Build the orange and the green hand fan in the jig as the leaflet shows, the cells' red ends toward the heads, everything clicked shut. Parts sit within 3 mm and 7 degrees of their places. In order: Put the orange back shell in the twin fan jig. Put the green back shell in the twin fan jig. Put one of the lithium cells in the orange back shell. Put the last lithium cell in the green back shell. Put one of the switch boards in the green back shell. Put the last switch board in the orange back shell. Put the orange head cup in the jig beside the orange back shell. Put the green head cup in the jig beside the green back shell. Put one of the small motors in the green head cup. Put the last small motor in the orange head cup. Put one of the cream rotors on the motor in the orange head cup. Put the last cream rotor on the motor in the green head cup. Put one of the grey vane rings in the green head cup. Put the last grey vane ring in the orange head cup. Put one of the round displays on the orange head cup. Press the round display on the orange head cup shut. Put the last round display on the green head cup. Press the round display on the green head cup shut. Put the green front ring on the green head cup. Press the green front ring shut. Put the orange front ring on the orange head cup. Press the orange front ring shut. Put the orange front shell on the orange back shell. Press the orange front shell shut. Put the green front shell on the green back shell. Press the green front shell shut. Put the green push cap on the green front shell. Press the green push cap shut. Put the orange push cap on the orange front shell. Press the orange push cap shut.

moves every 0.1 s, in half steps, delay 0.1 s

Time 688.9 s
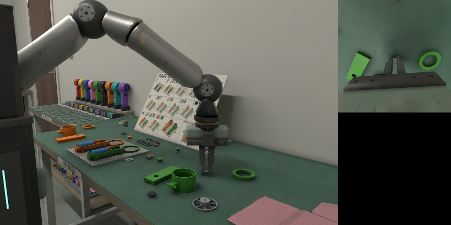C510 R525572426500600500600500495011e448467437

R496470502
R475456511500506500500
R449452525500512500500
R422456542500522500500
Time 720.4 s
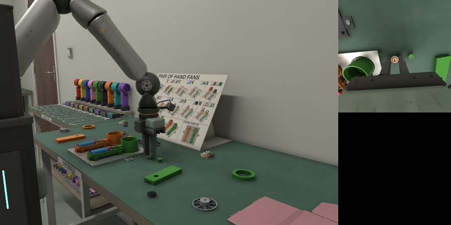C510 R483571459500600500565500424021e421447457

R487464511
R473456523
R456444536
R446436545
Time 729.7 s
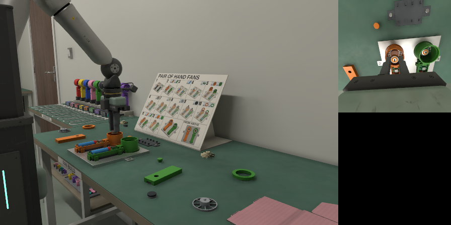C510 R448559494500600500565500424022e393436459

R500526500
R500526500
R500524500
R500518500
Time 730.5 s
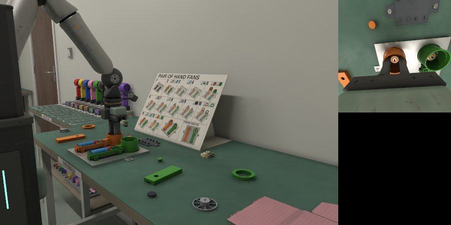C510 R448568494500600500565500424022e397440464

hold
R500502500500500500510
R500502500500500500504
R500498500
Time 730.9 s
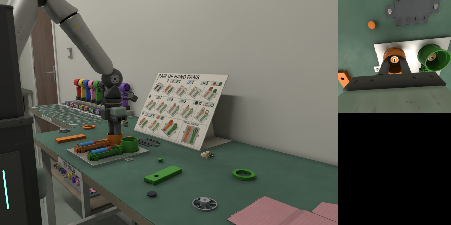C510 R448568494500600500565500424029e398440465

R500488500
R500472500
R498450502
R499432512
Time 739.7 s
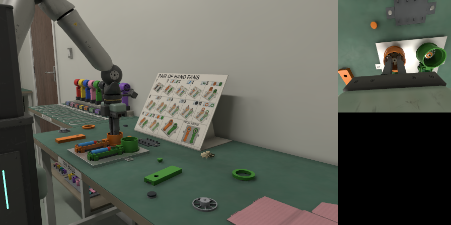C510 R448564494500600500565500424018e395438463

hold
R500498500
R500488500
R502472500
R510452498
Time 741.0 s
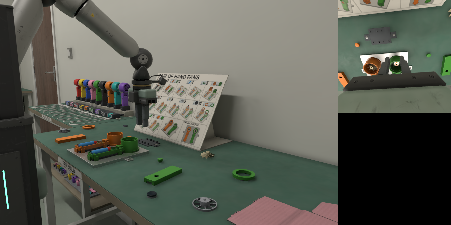C510 R478551483499600500565501424028e407442461

R610518461
R610518461
R610520463
R608524463
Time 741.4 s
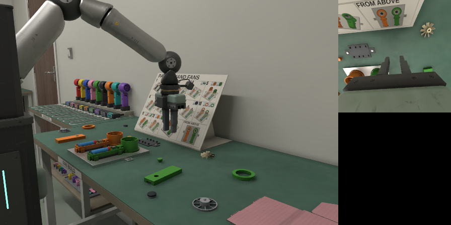C510 R503555474499600500565501424028e425452463

R602528465500500498500
R587530470
R567530477
R543528486
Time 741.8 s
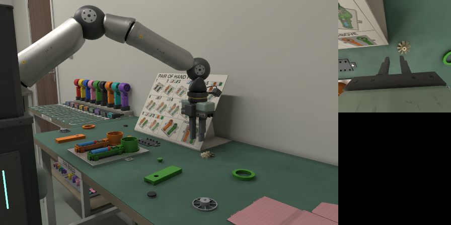C510 R525561466499600500565501424028e442467460

R522524493
R506512498
hold
R500500500
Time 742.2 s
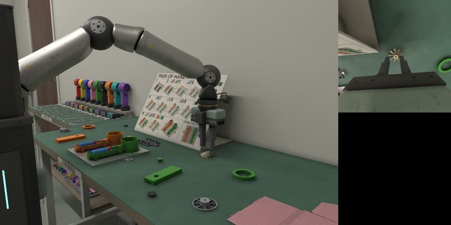C510 R531566464500600500565500424028e447473459

hold
hold
R502502498
R504504496
R504508496
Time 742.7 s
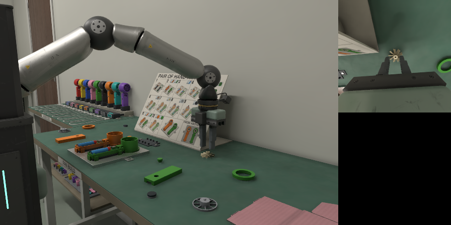C510 R531566463500600500565500424028e447473459

R502510500
R500514500
R500514500
R500514500
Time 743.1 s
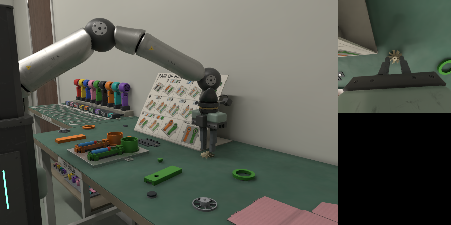C510 R532568463500600500565500424028e448474459

R500510500
R498506500
R500504500
R500502500
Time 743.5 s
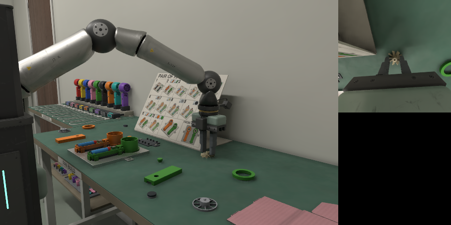C510 R531570463500600500565500424028e449475459

hold
R500500500500500500472
hold
hold
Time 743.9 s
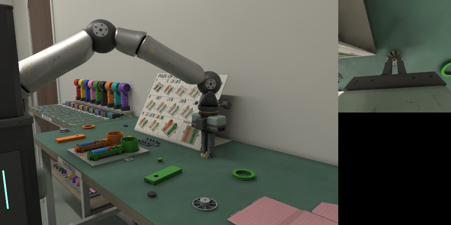C510 R532571463500600500565500424013e449476459

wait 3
R500486500
R496470500
R472456503
R442452509
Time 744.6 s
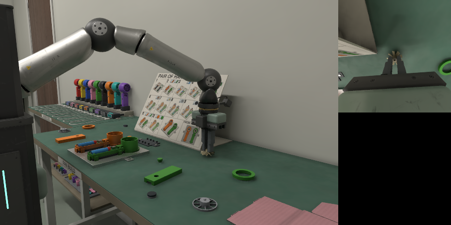C510 R531567463500600500565500424012e448474459

R413452514
R391460517
R379464520
R377466520
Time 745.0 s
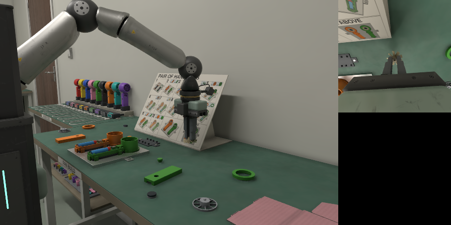C510 R514558466501600501565500424012e433457460

R377470520
R377474518
R379482518
R385490520
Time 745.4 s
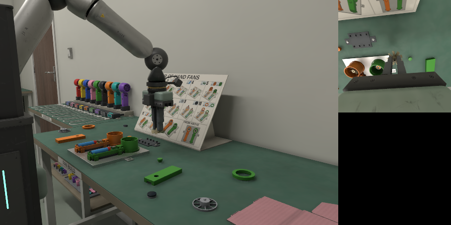C510 R486551471501600501565500424012e412442458

R407506515
R434520509
R466526506
R488522503
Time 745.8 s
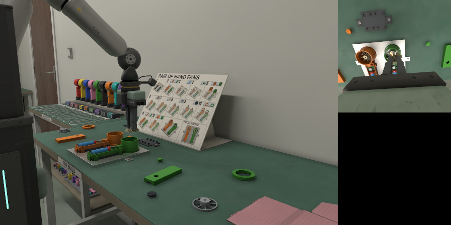C510 R466552474500600500565500424012e399436453

R500516500
R502508500
hold
hold
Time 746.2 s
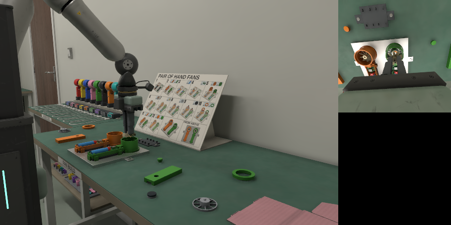C510 R464556474500600500565500424012e400437454

R500500500
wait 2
R500506500
R500512500
R500516500
R500520500
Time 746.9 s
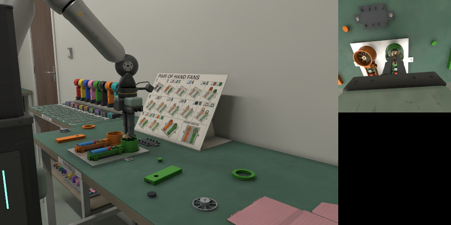C510 R464557474500600500565500424012e401437455

R500522500
R500520500
R500514500
R500510500
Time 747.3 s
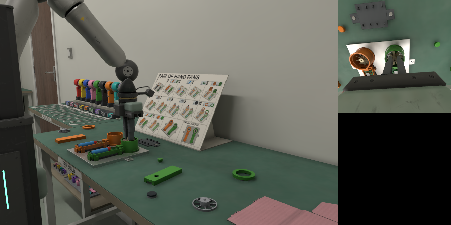C510 R464561474500600500565500424012e403438457

R500508500
R500510500
R500510500
R500508500
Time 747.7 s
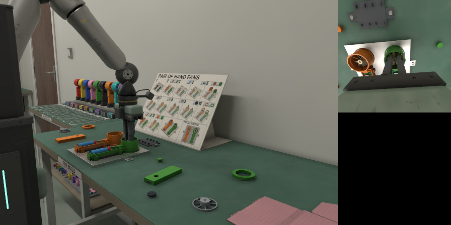C510 R464564474500600500565500424012e404439458

hold
hold
R500502500500500500510
hold
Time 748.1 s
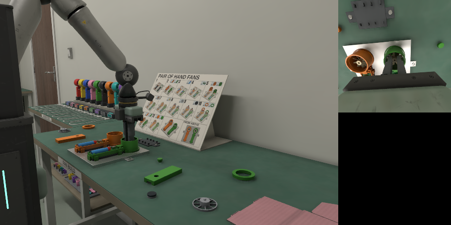C510 R464564474500600500565500424012e405440458

hold
hold
R500496500
R500486500
R502472498
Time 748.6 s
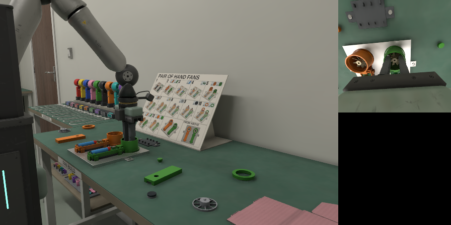C510 R464564474500600500565500424022e405440458

R507452488
R517440471
R535450442
R554468415500500500514
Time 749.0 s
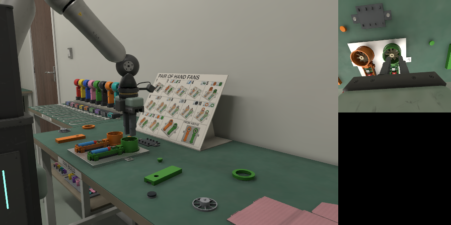C510 R466555471500600500565500424022e400437453

R561486401
R563498397
R563506397
R563508397
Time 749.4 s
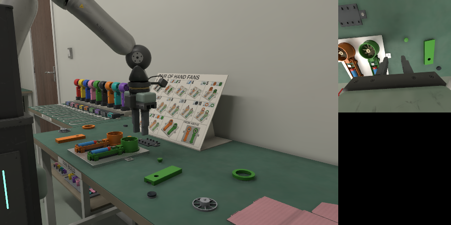C510 R479551451500600501565501424036e407437449

R563510397
R563514397
R563516397
R561516397
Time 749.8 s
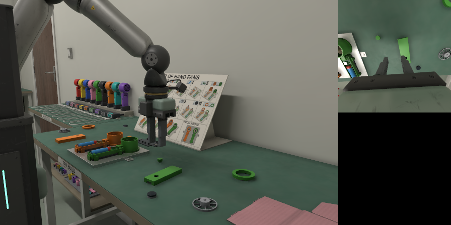C510 R492553428500600501565501424036e420443445

R561518399
R563520399
R563522401
R559524405
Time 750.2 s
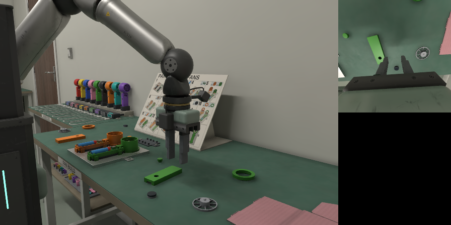C510 R506557405500600501565501424036e435452436

R550526417
R539528434
R526526459
R513522481
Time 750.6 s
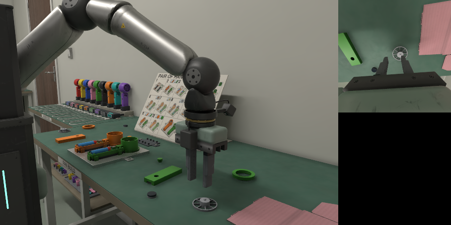C510 R517563387500600501565501424036e446464426

R504514494
R502504498
hold
hold
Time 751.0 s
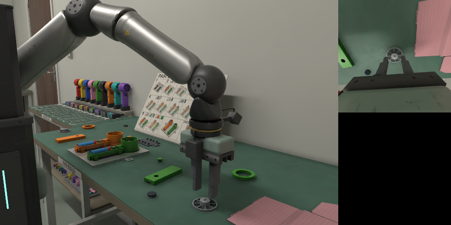C510 R519566384500600501565500424036e449467424

R500506500
R500512500
R500518502
R500518500
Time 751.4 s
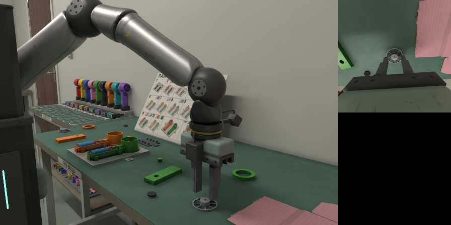C510 R519567384500600500565500424036e449467424

R500516500
R500514500
R500510500
R500506500
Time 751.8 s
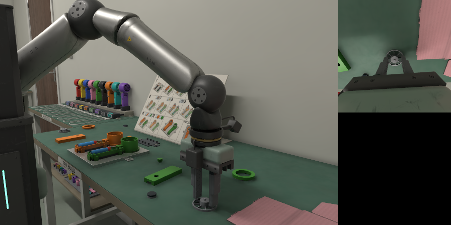C510 R519571384500600500565500424036e450469424

R500504500
R500502500500500500464
hold
hold
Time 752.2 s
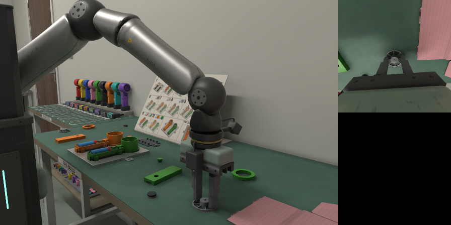C510 R519572384500600500565500424021e450469424

hold
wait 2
R500486502
R498472504
R487460521
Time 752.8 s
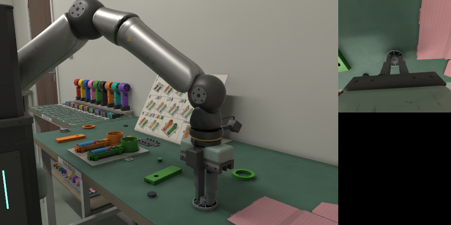C510 R519570384500600500565500424021e450469424

R472454543
R456456572
R445466593
R439472601
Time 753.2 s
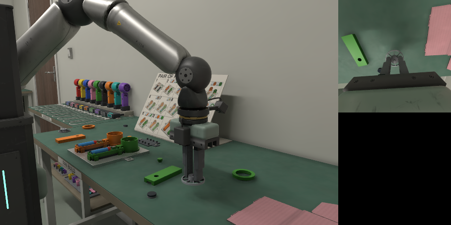C510 R512560396501600500565500424021e442459430

R437474601
R435478603
R435478603
R437480603
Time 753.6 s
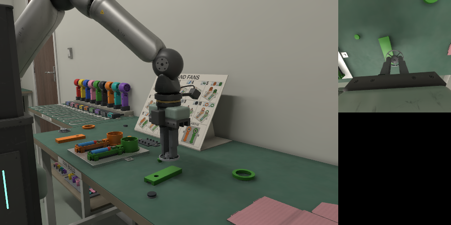C510 R498555419501600500565500424021e428447441

R437480603
R437482603
R437484603
R437486605
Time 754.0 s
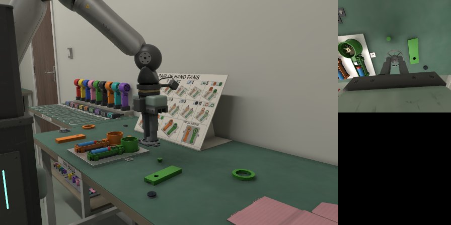C510 R484551442501600500565500424021e412440447

R437490605
R437496601
R443504593
R454516572
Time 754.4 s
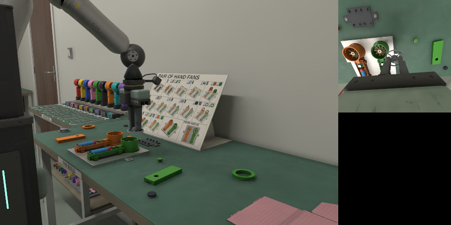C510 R470549465500600500565500424021e400436450

R469526552
R483528527
R496522508
R502514500
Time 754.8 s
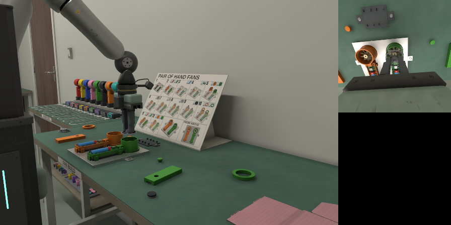C510 R464555474500600500565500424021e399436454

R500508500
hold
hold
hold
R500506500
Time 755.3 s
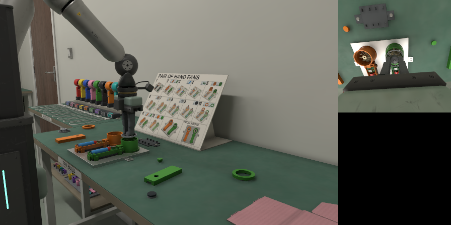C510 R464556474500600500565500424021e400437455

R500512500
R500514500
R500512500
R500508500
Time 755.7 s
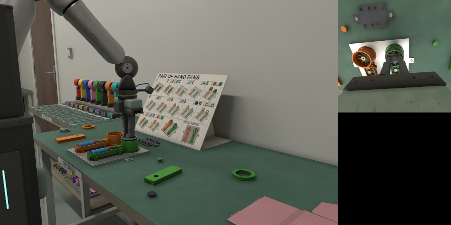C510 R464558474500600500565500424021e401437456

R500508500
R500508500
R500506500
R500506500
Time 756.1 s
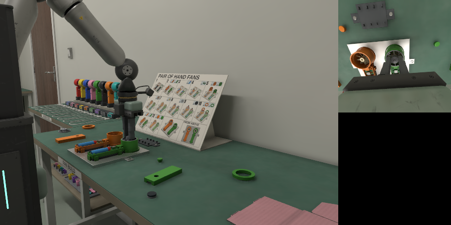C510 R464560474500600500565500424021e402438457

R500508500
hold
hold
R500500498500500500510
R500500498500500500508
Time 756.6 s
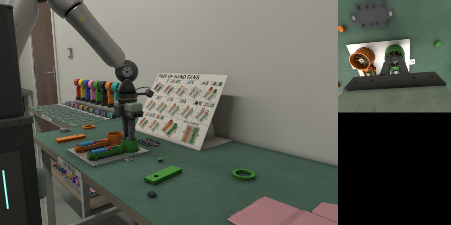C510 R464561474500600500565500424021e402438458

hold
hold
R500498500
R500486500
R496472504
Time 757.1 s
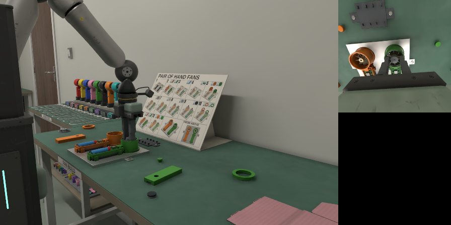C510 R464561474500600500565500424029e402438457

R475464523
R450464545500500500507
R425474566
R412488578
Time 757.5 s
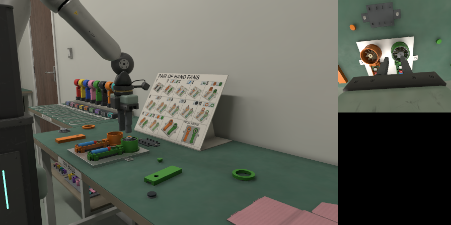C510 R459554479500600500565500424036e396435454

R404498585
R404502585
R404506583
R404508585
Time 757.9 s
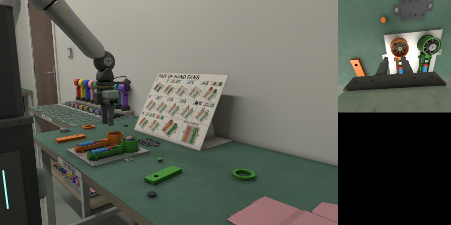C510 R439553497500600500565500424036e387434454

R404508585
R404510585
R404512585
R404512585
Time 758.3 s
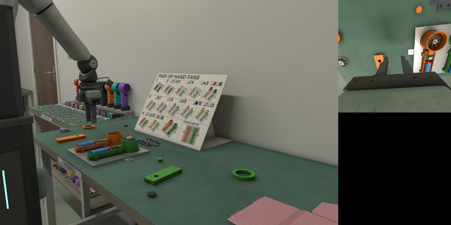C510 R417555516500600500565500424036e380435460

R404512583
R404514583
R406518585
R408520583
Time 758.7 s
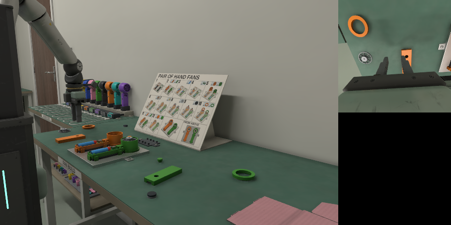C510 R396557535500600500565500424036e374439471

R419524570
R437526555
R460526536
R477522519
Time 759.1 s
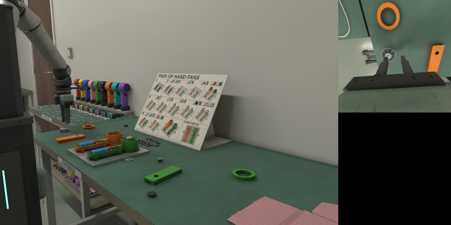C510 R379562550500600500565500424036e366446482

R490514508
hold
hold
hold
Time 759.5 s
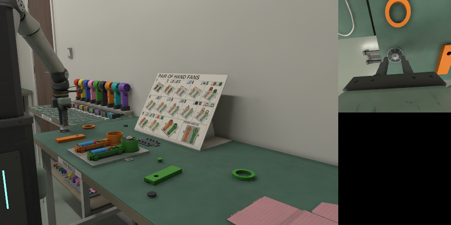C510 R376566553500600500565500424036e365448485

R502506498
R504512498
R504518498
R502518500
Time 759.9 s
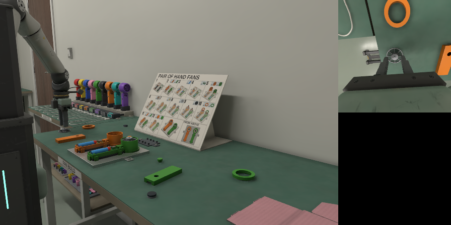C510 R376567553500600500565500424036e365449486

R500516500
R500514500
R500510500
R500506500
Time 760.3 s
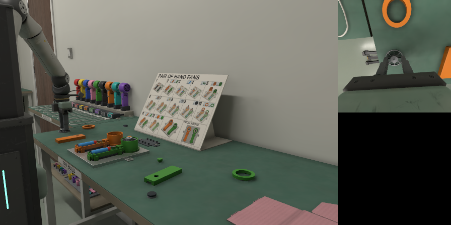C510 R376571553500600500565500424036e365450488

hold
hold
R500500500500500500464
hold
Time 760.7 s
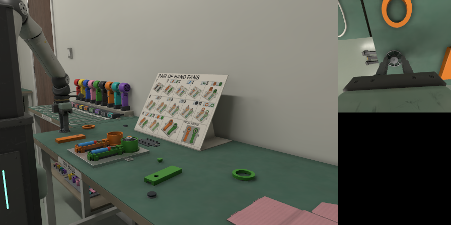C510 R376572553500600500565500424036e365450488

hold
hold
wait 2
R500486500
R504470498
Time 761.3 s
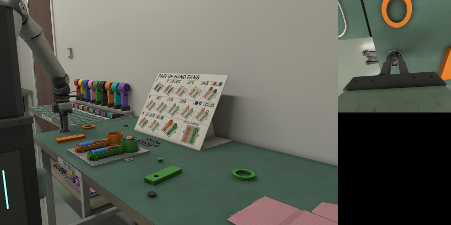C510 R376572553500600500565500424021e365450488

R519458483
R540454468
R565456447
R585464432
